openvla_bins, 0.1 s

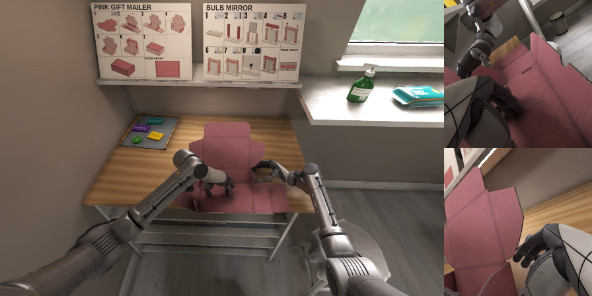R 144 114 858, -93 31 21, -9 -71 70, 55, tips 13 16 134, 25 87 135, 6 87 135, -11 87 131. L -14 193 818, 0 71 71, -99 9 -8, 60, tips 12 -13 134, 25 -88 135, 6 -89 135, -11 -89 132. Base. Head 2 45. Camera 1492, 0 -71 -70

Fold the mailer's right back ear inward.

123 128 128 127 132 132 139 128 128 128 128 128 128 128 128 128 128 128 128 128 128 128 128 128 128 144 128 128 128 128 128 128 128 128 128 128 128 128 128 128 128 128 128
